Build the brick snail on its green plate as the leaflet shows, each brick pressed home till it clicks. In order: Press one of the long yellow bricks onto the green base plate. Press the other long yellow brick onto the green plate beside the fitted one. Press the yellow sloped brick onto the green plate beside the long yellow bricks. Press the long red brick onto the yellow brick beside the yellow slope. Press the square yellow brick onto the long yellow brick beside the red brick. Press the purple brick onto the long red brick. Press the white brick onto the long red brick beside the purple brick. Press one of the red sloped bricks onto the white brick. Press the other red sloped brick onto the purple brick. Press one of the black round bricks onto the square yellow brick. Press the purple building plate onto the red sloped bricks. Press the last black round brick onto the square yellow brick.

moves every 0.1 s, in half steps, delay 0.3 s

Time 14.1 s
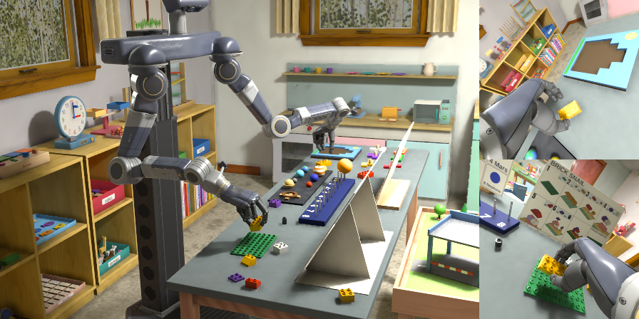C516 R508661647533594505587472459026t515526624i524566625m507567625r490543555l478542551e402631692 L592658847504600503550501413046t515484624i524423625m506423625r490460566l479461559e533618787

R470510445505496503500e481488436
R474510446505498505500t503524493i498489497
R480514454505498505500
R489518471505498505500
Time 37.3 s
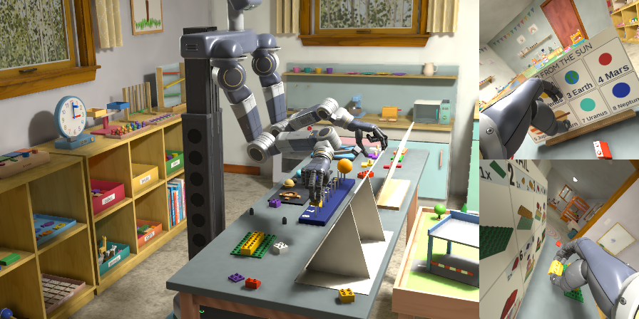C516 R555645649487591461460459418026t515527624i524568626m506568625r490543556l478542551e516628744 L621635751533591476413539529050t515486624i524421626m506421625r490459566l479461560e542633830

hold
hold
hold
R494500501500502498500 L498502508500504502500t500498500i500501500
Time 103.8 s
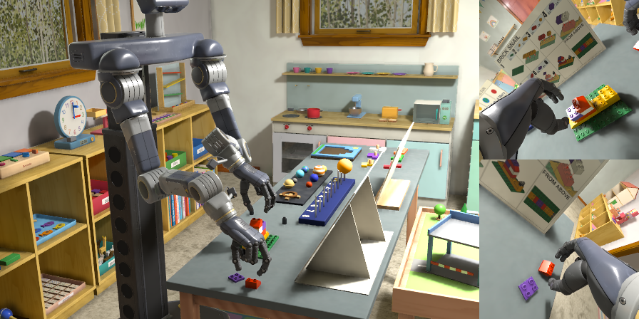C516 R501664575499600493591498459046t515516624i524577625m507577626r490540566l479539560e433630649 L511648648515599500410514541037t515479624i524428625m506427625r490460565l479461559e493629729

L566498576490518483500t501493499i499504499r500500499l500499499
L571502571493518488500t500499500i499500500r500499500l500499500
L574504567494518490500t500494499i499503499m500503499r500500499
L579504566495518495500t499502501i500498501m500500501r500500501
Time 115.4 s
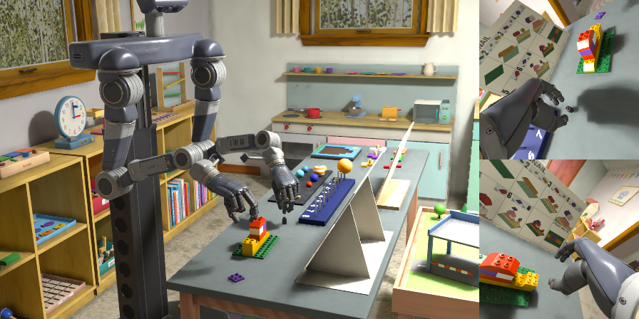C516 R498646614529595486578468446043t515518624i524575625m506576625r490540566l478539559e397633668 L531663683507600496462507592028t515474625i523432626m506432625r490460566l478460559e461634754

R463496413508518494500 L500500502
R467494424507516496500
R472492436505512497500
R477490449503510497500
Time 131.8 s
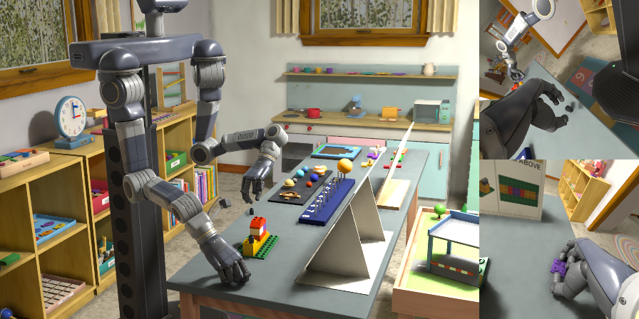C516 R493678586523596518561500421015t517525607i519566608m506543570r490540562l479540556e420634660 L507663706499600492566507575028t515475624i524432625m506432625r490460566l479461560e464634760

Rm500500497r500501497l500500498
R500500502
R500492502m500500497l500501498
R501482506t502522489i502479488m500501498r499501499
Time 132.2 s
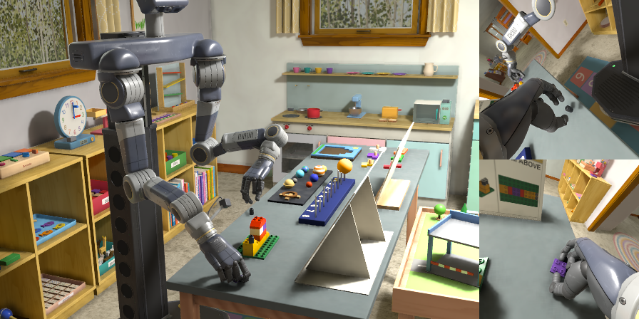C516 R493678586523596518561500421015t517525607i519566608m506543567r490540559l479541554e420634660 L507663706499600492566507575028t515475624i524432625m506432625r490460566l479461560e464634760

R505466522499494496500t502518491i502483491m500501498r499501498l500501498
R509452541499488494500t501514494i500486494
R515446559500482490500m500501499r500502499
R519448575503476488500i500486493
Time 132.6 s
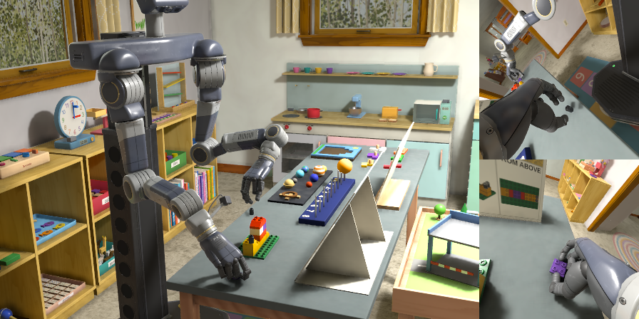C516 R493675587523596518562500421015t518525608i520566608m506544563r490541557l478542552e419634660 L507663706499600492566507575028t515475624i524432625m506432625r490460566l479461560e464634760

R523450586503474488500t502516492i503484491
R524452588503472486500t501518491i503482490
R524456588506472485500t501520490i503480488
R524460588505472487500t501522489i505478487l500500501
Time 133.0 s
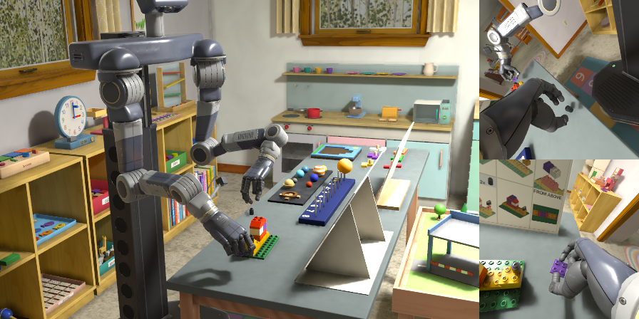C516 R497664601527594522573495432016t518525608i518566609m506545562r490543555l478542550e414635663 L507663706499600492566507575028t515475624i524432625m506432625r490460566l479461560e464634760

R524464588505474487500t501523488i505477486
R522468581507476487500t500520490i503480489
R520476573507478489500t499516492i503484491
R518486564504482491500t500514493i501486492l500500499
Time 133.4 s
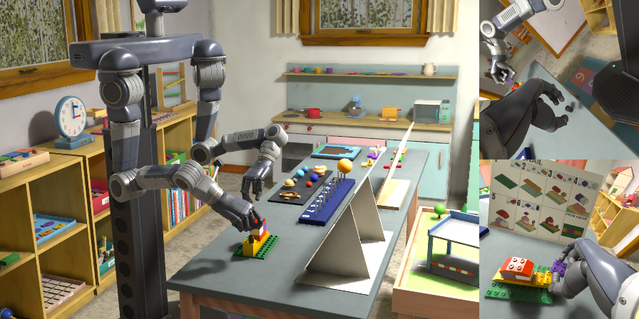C516 R503654621531590531585489448016t519525608i517566609m506545562r490543555l478542551e408635665 L507663706499600492566507575028t515475624i524432625m506432625r490460566l479461560e464634760

R513500548504488493500t500511495i498488494
R509510533503492495500
R504514519l501500500
R501514506
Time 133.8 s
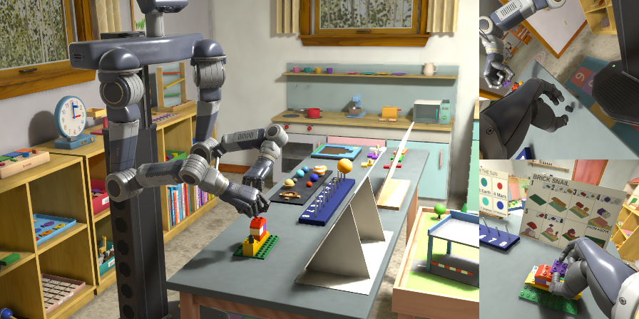C516 R508650637533586539591484461016t518525607i518566609m506545562r490543555l478542550e405635666 L507663706499600492566507575028t515475624i524432625m506432625r490460566l479461560e464634760

R498510501
R498506500
hold
hold
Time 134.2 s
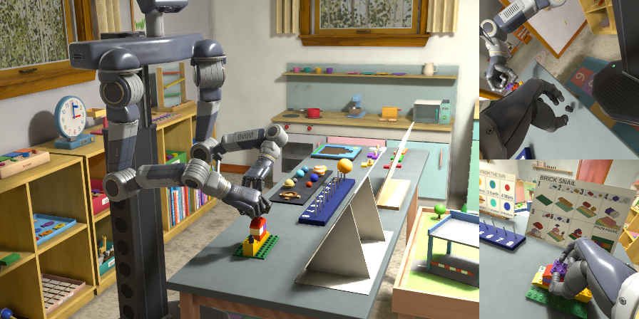C516 R509653641533585541591483463016t518525608i517566609m506545562r490543555l478542550e404634666 L507663706499600492566507575028t515475624i524432625m506432625r490460566l479461560e464634760

hold
hold
hold
hold
hold
R498500500
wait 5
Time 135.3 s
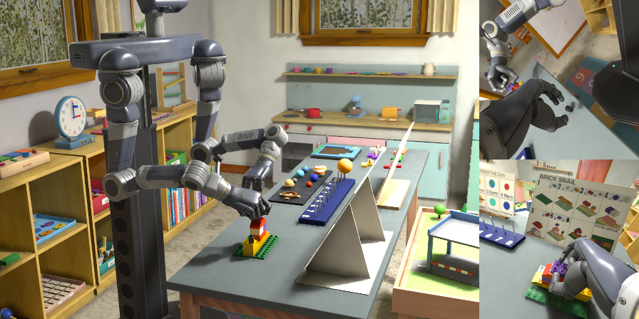C516 R509654640533585541591483463016t518525608i517566609m506545562r490543555l478542550e403634666 L507663706499600492566507575028t515475624i524432625m506432625r490460566l479461560e464634760

hold
R498500501505494495500 L498500500500498500500
R498498501509490490500 L496500499500492500500
R498498500512488486500 L496500499500484500500
R498500500511488488500 L497500497500480500500
R498502500506494493500 L495500497500476500500
R498506500 L495500497500474500500
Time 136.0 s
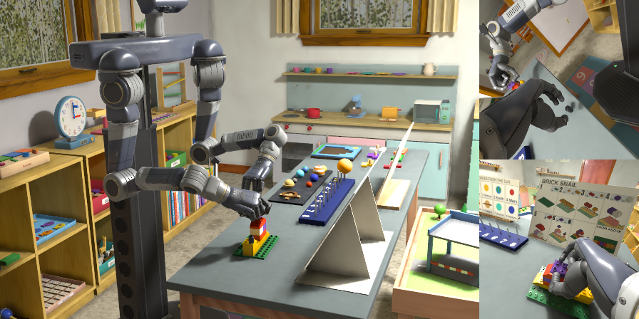C516 R509654641535581547592480467016t518525608i517566609m506545562r490543555l478542550e404634666 L507663706499600492563507577028t515475624i524432625m506432625r490460566l479461560e463633761

R500506502t498511495 L494502499500476500500
R503502503 L494504499500480498500
R505500503 L497512497500484498500
R503500503500500502500 L499522498500488500500
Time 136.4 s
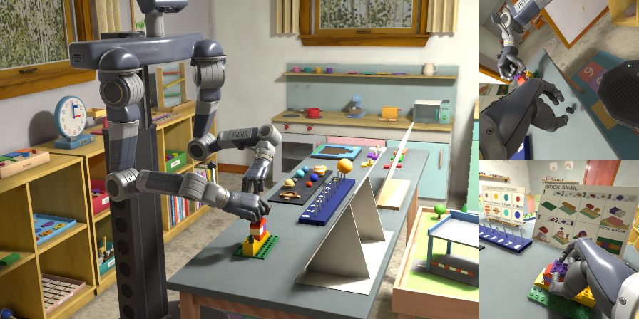C516 R509655641536578551592477470016t518525608i517566609m506545562r490543555l478542550e405635666 L506664705500600493548506588028t515475624i524432625m506432625r490460566l479461560e461631769

R503502503495500513500 L498528500
R503504505488498524500 L498530501t500495500i500504500m500504500
R503504505485498529500 L500524502t500492500i500508500m500508500
R503506503487500530500t500513494i503485493 L500514502t501489498i499505499m500505499r500500499l500499499
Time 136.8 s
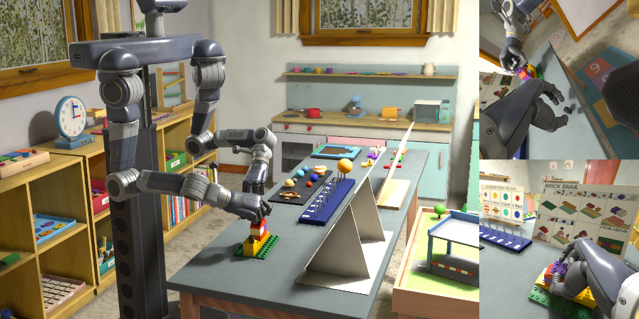C516 R510655641535579551593479470016t517525608i517567609m506545562r490543555l478542550e406635666 L506667704501600493538506592028t515475624i524432625m506432625r490460566l479461560e458629775

R501508502491502519500t500515492i503483491l500500501 L498506501t500498500i500502500m500502500r500499500l500499500
R498514501t501518491i504481490 Lt500498500i500503500m500502500
R498518501t500520490i504479488 Lt501487495i499508498m500507497r500500499l500500499
R498522501t501522489i504477487 Lt503471487i498515494m499515493r500500497l500500497
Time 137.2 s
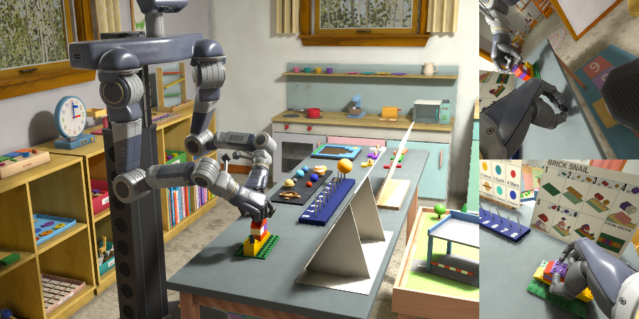C516 R510656641518589543596495471016t517525607i517566609m506545562r490543555l478542550e412635663 L506672705501600493538506592013t515466624i523438625m506438625r490460566l479461559e458628776

R497518503t500523489i501477486 Lt505466482i497518492m499517491l501500497
R497518503500498502500t502523489 Lt504470485i497517493m499516492r500500497l501499497
Li497516494r500500497
Lt503473487i497515494m499515493l500500498
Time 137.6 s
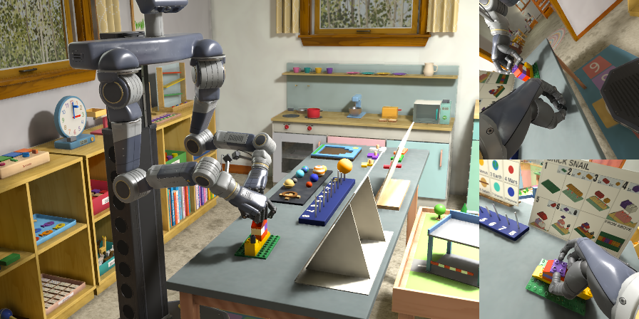C516 R510657641518589542595495470016t518525607i520567609m506545562r490543556l478542551e412635663 L505672705502600493538506592007t515463623i524441625m506441624r490460564l478460558e457628776

Lt503476489i497514495m499513494r500500497l500500498
Lt502479491i497512495m500512495l500500498
Lt502481493i497510496m500510496r500499497l500499498
Lt502484493i497509496m500509496l500499498
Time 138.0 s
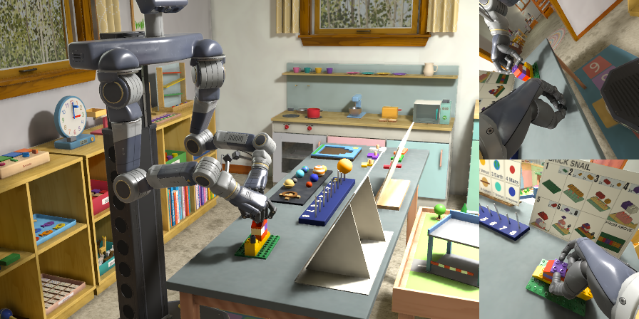C516 R510657641517589542596495471016t517525607i518567608m506545562r490544556l478542551e413635663 L505672705502600493538506592006t516462623i524442625m506441624r490460561l479460555e457628776

Lt501485494i498508497m499508496r500499498l500499498
Lt501486495i499508497m500507497
L501500496t501485495r500499499
Lt501483494i498509497m500508497
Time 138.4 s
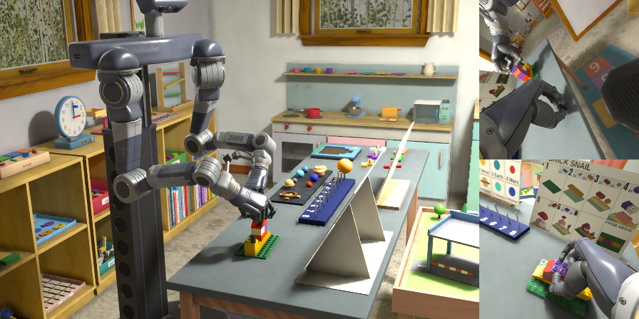C516 R510657641517589542596495471016t517525607i518567608m506545562r490544556l478542551e413635663 L505672705502600493538506592007t516463623i523441625m506441624r490459557l478459552e457628776

Lr499499499
Lt501484494r499499499
L502500499
Lt501486495i499508497m500507497
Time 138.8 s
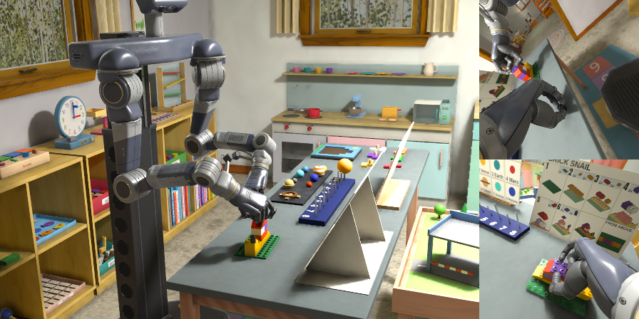C516 R510657641517589542596495471016t517525607i518567608m506545562r490543556l478542551e413635663 L506672704502600493538506592007t515463623i524441625m506441625r490458556l478458551e458628776

R496516501t501512495i502487494 L500500500
R496512501t499500500i500499500 Lt501487495
R496508501t500498500i500501500 Li498507497
R497504503t499497500i499503500
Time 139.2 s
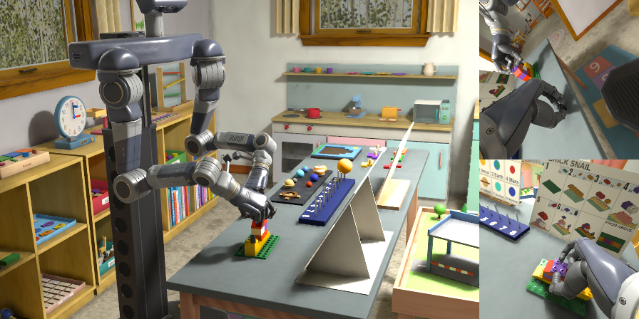C516 R510657641517589542596495471016t518525607i518567608m506545562r490543556l478542551e413635663 L506672704502600493538506592007t515463623i524441625m506441625r490457556l478458551e458629775

R495502503t499495500i499504501 L498494500498500500500
R496496501t499493500i499509500m500499503r500499502l500499501 L495486497t501485494i498508497m499508496
Rt499496500i498509499m500499506r500496504l501498505 L486478488493502502500t501483494i498509497
Ri498505499r500499505l501499503 L476470472485504504500t501483493m500509496
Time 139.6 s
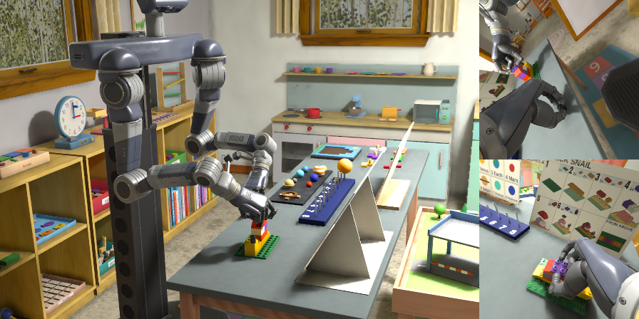C516 R510657641516589542596496471020t517523607i518569608m506545562r490544556l478542551e413635663 L506672704501600493538506592007t515463623i523441624m506441625r490457556l478458551e458629776

R498494500i499500500m500500506r500499503l501499505 L471466450480508507500t501482493i499510497
R496484499m500500506r500501504l501499504 L468468428477512509500i499510496
R488474491499500498500i500499500 L469472414478514507500
R475464477497500497500m500500503r500500503l500500502 L473474407480514506500t501483493
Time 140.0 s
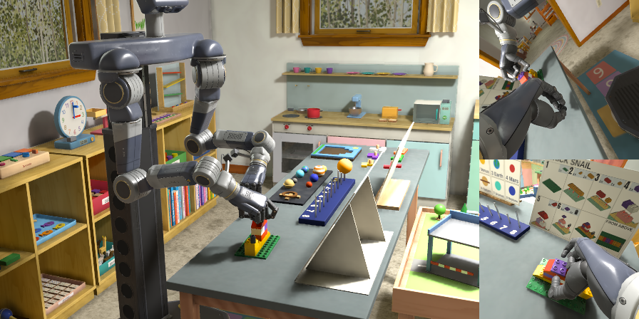C516 R510657641516589542596496471028t516518607i516577607m506544568r490541560l478540555e412635663 L502667699499599485540514591007t515463623i523441625m506441624r490457556l478458551e457628776

R455460464495500497500t499493506i499508508 L478476404482514506500t501484494i498508497m499508496
R438462450493500494500t499489514i499516518r500500502l500500501 L484480404486514505500
R428468441494500492500t498484516r500499501 L489482403489514503500
R423474436492500492500t500488511r500499501 L493482402491514502500
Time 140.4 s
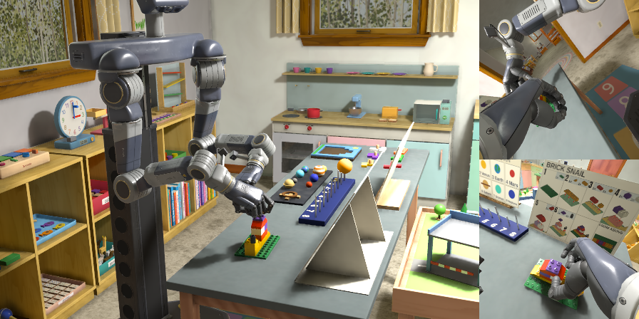C516 R506650638518590540596494471028t516518607i516576608m506544574r490541564l479539559e413635663 L496660679491595470548531583007t515463623i524442624m506441624r490457556l478458551e462632768

R421478436491500494500t502493504i500502501r500499501 L497484401494514501500
R423478436491500494500t501498501 L502486400496512499500
R425476437492500492500 L507488401497512495500
R428476441492500492500t499500500 L512490406499510494500e524476401
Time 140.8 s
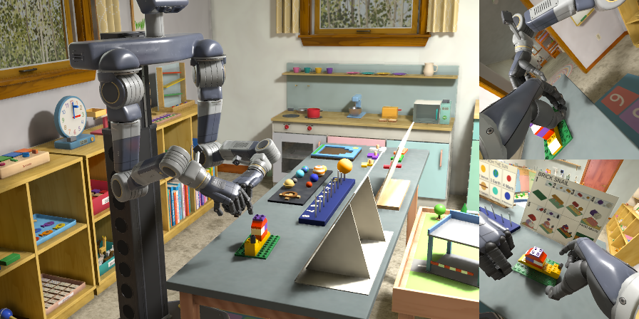C516 R490644624523591534595487471053t515500624i515592626m506544574r490540565l479539559e410635665 L493656657484592465556538574007t515463623i523441624m506441624r490457556l478458551e468635749

R436478448493502494500 L516496417504508493500e522472411
R445480456495502497500 L516500432504508491500
R455482464495500497500 L519506447504506491500
R465484473495500497500 L519512463506502491500
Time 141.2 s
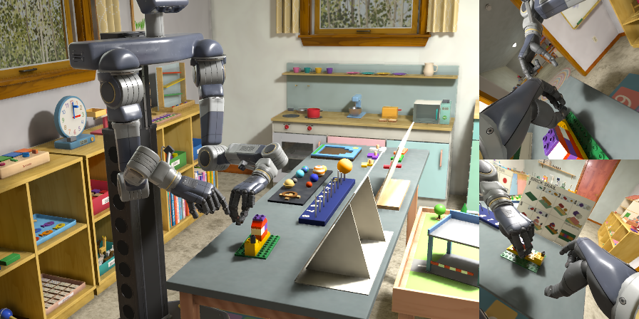C516 R474639610529592528594479472054t516500625i515594625m506544574r490540566l479539559e413635664 L495654635484592466563537569007t515463623i523441624m506441624r490457556l478458551e474631727

R474488481 L513516479506500493500
R484490490498500500500 L506514491
R493494496 L502510500
L501506504
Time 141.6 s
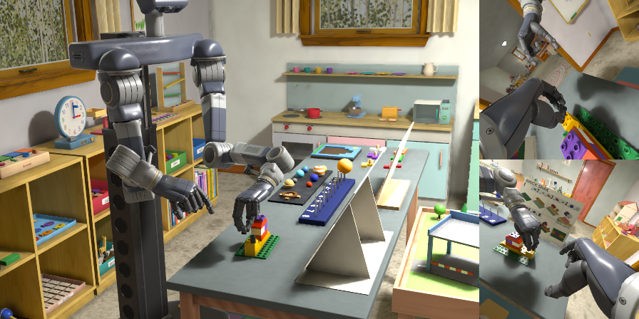C516 R465635602532592524593475472054t515500625i515594625m506544574r490540566l479539559e418634659 L500657623488595471568529568007t515463623i523441624m506441624r490457556l478458551e479626713

L499504504
L500502502
R500498502
hold
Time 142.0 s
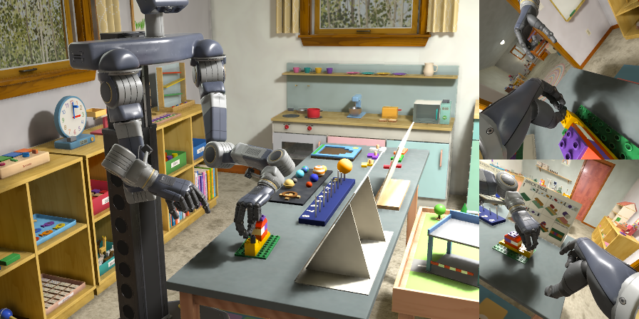C516 R463634601532592524593475472054t515500625i515594625m506544574r490540566l479539559e419634657 L500659623489595471568528568007t515463623i523441624m506441624r490457556l478458551e479625712

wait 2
Lt500484494
hold
R501500504 L499498506
hold
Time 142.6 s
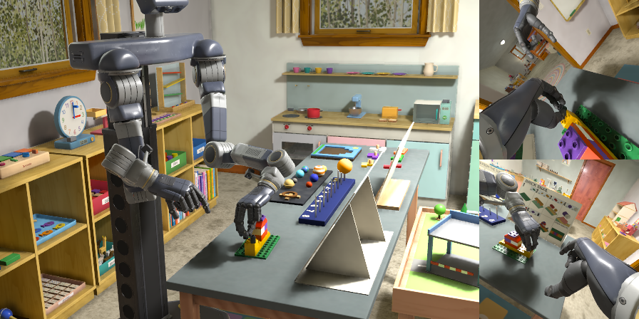C516 R463634600532592524593475472054t515500625i515594625m506544574r490540566l479539559e419634657 L500659623489595471568528568007t515463623i523441624m506441624r490457556l478458551e479625712

R499498504
hold
hold
hold
hold
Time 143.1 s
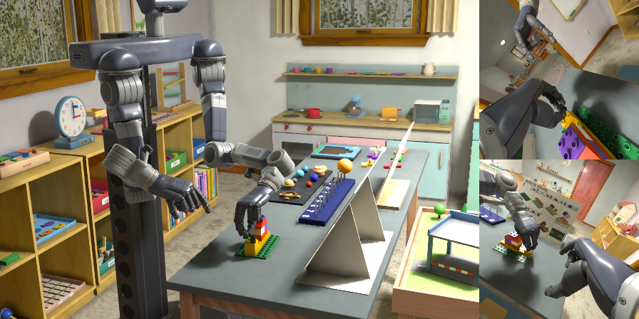C516 R463634601532592524593475472054t515500625i515594625m506544574r490540566l479539559e419634657 L500659623489595471568528568007t515463623i523441624m506441624r490457556l478458551e479625713

hold
L504498501501500494500
L506498499504500491500
L504502499
L502506500
L500506500
L500502498
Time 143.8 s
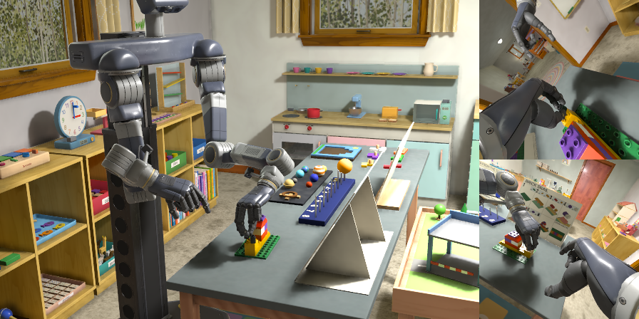C516 R463634601532592524593475472054t515500625i515594625m506544574r490540566l479539559e419634657 L501659623493596473569525568007t515463623i523441624m506441624r490457556l478458551e480625712

L500500498
L499500498500500498500
L497498495509500496500
L498498493520500493500
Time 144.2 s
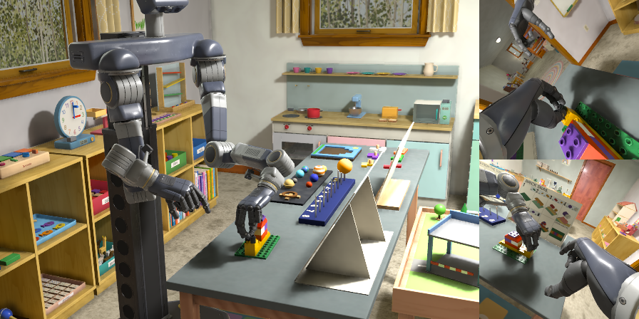C516 R463634601532592524593475472054t515500625i515594625m506544574r490540566l479539559e419634657 L501660622493596473569524568007t515463623i523441624m506441624r490457556l478458551e480625712

L498498493525500492500
L497500495525500492500
L499508498515500496500
L498516501
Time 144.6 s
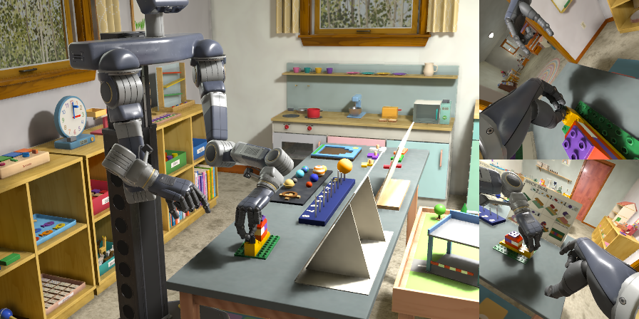C516 R463634601532592524593475472054t515500625i515594625m506544574r490540566l479539559e419634657 L501660621496598481569517570007t515463623i523441624m506441624r490457556l478458551e481623709

L499514504
Lt500483493i498509497
hold
Lt500482492i498510496m500509496
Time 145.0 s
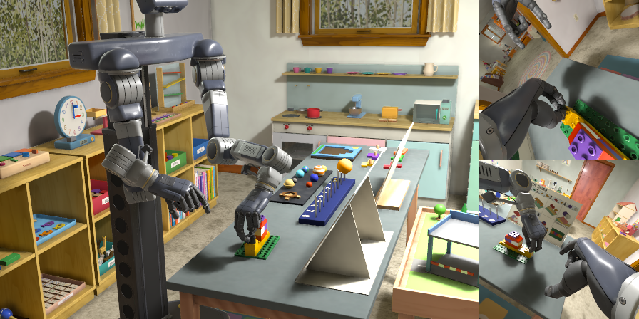C516 R463634601532592524593475472054t515500625i515594625m506544574r490540566l479539559e419634657 L501661620500600492570506571007t515463623i523441624m505441624r490457556l478458551e482620705

Lt500486495i499508497m500507497
L499506504t500495499i500503499m500502499
L499502504t500501500i500499500m500499500
L499498504t500502500i500498500m500498500
L499492504t500503500i500497500m500497500
L497488503t500504500i500496500m500496500
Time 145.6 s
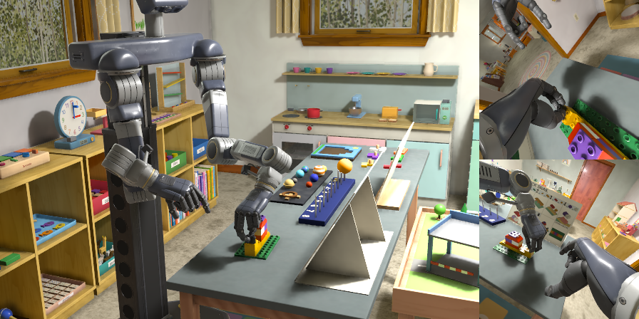C516 R463634601532592524593475472054t515500625i515594625m506544574r490540566l479539559e419634657 L501661621500600492570506571007t514463623i523441624m505441624r490457556l478458551e483620705

L498484501t500507501i500493501m500493501r500500503l500502504
L500482502t500507501i500495501m501495501r500501504l500501503
L501478504r500502507l501502506
L502464511498500501500t501503500i500499500r500501504l501501504
